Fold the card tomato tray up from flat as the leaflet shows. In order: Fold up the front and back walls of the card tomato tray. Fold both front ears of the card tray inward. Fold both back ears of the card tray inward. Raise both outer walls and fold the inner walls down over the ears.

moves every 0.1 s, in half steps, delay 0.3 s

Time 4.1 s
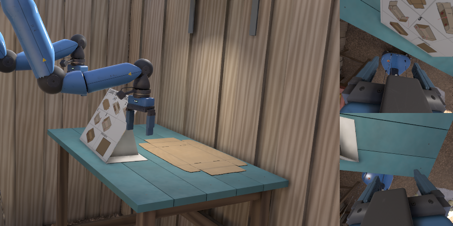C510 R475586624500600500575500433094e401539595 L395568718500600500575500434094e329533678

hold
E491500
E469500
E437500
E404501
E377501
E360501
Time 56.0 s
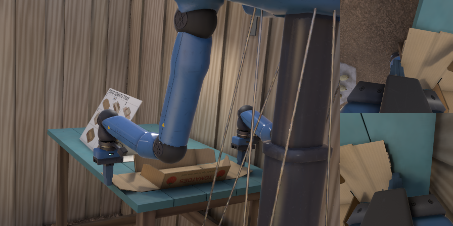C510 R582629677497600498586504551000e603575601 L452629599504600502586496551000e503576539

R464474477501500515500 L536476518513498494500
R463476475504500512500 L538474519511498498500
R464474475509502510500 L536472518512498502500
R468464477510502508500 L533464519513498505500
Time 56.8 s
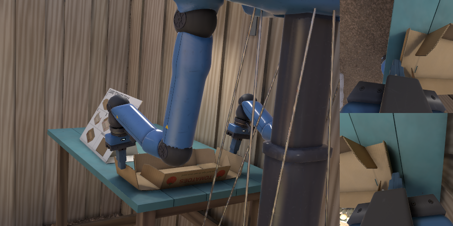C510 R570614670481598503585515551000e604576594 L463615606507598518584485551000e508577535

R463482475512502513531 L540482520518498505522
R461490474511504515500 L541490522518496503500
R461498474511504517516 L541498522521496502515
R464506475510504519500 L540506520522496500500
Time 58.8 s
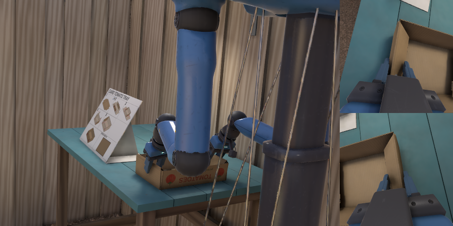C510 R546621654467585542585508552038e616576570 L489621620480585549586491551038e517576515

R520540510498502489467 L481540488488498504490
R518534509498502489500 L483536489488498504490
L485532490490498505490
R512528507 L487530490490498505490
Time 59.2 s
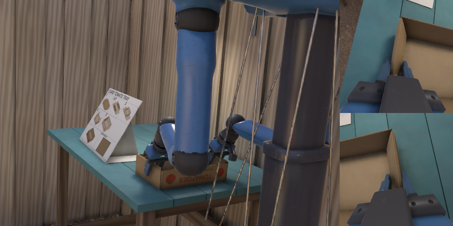C510 R547623654470585543585503552031e617577570 L488623620476585547586496551031e516576515

L493520497494498504480
hold
hold
L497506501497500501500
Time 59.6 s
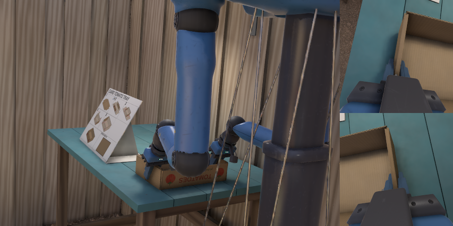C510 R548626655472586543585502552014e617577570 L487626618476587544586497551017e517577514

hold
R499502504500500500500 L499502502500500500500
hold
hold
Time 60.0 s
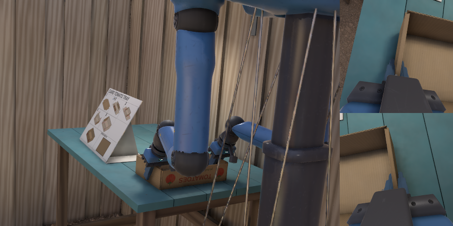C510 R549626655474586544586500552013e617577570 L486627618475587543586500552013e516577515

hold
hold
hold
R502508501498500499500
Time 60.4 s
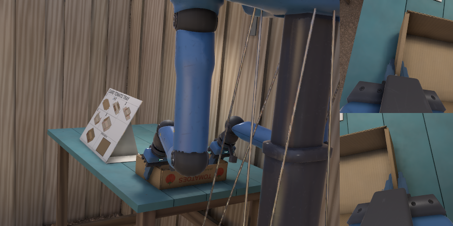C510 R548626655474586544586500552013e617577570 L486627618474587543586500552013e516577515

R504514500496500499500 L498504499
R504516500
hold
hold
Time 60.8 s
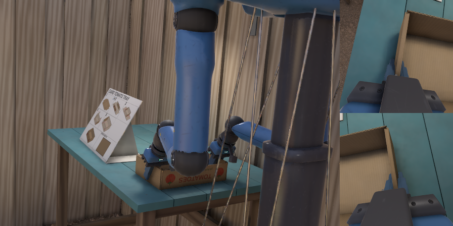C510 R548626655474586544586500552012e617577570 L486627618474587543586500552013e516576515

R504520500496500499506 L500510500500500500506
R503526499 L500514500
R503534499 L500524500
R503544499 L500532500
R502540501 L500538500
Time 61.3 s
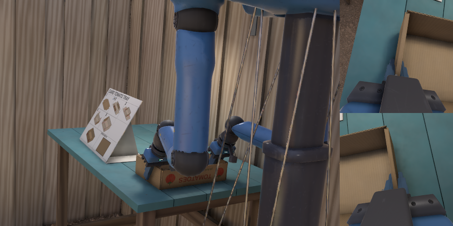C510 R548626655474586544586500552012e617577570 L486627618474587543586500552013e516576515

R501542503 L500542500
R501542503 L500542500
R499542502 L499540502
hold
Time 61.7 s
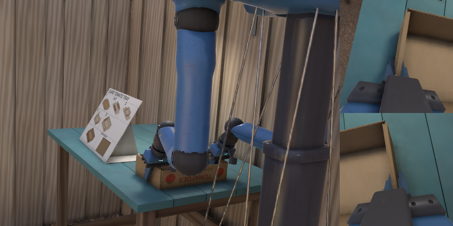C510 R549628655474587542586500552014e616577571 L486628618474587542586500552014e516576516

L497538501
R500540504
hold
hold
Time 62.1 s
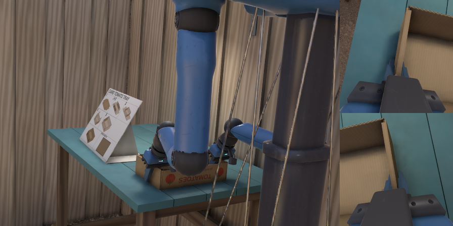C510 R549629655475588541586500551014e615577572 L486629618475588541585500552014e516577517

hold
R500540504505500504512 L497540503506502502512
hold
hold
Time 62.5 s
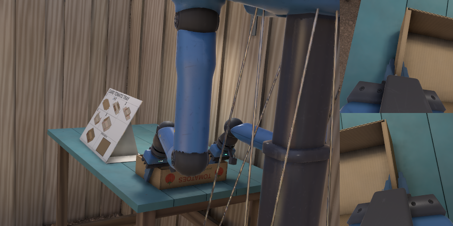C510 R549629655476588541586500551014e615577572 L486629618475588541585500552014e516577517

hold
L497540503
R500534506507500503508 L495534502505500504508
R500512506 L495512502
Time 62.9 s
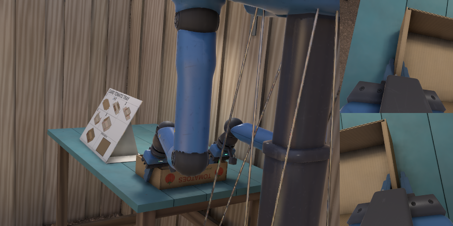C510 R549629655475588540586501551024e615577572 L486629618476588541586499552016e516577517

R500482506507500505518 L494482504506500507518
R498446506507500505500 L496446505
R499416504504500501527 L497414503505500504527
R502404501499500497500 L497402497498500499500
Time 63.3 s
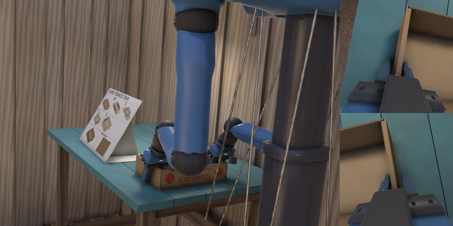C510 R549629655476589539586500551040e615577572 L487629618477589539586499551040e516577517

R503402503493500495529 L494402498491500495529
R506410507490500494500 L492412499488500493500
R508422512488500493500 L487424499488500493500
R508444512490500494500 L486442497491500495500
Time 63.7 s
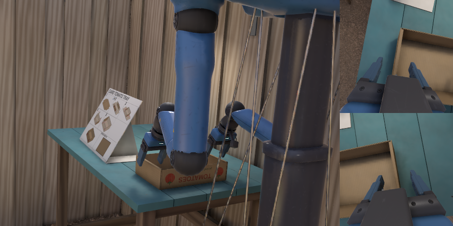C510 R549610655476589539586500551081e614577573 L486610618477589539586500551081e516577518

R510462508 L489462496494500498500
R508480501 L495480496
R503494497498500499500
hold
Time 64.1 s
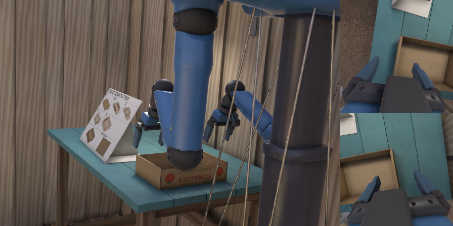C510 R550595657480592532586500552094e607577581 L483595617481592533586500551094e514577528

R499502502
hold
hold
L500502500
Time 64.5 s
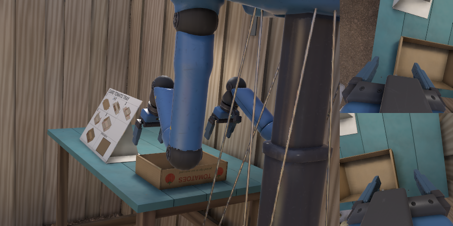C510 R551594657480593532586500552094e606577583 L483594617481593532586500551094e513577530

R500502500
hold
L498502499
hold
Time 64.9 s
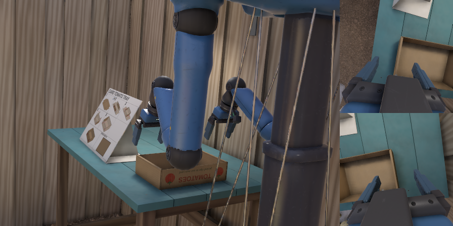C510 R551594657481593532586500552094e606577583 L483594617481593532586500551094e513577530

hold
hold
hold
hold
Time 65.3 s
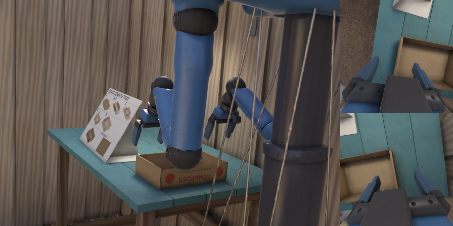C510 R551594658481593532586500552094e606577583 L483594617481593532586500551094e513577530

hold
hold
hold
hold
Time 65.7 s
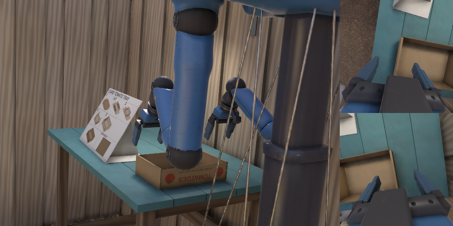C510 R551594658480593532586500552094e606577583 L483594617481593532586500551094e513577530

hold
hold
hold
hold
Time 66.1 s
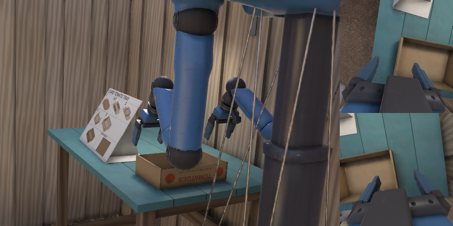C510 R551594658481593532586500552094e606577583 L483594617481593532586500551094e513577530

done
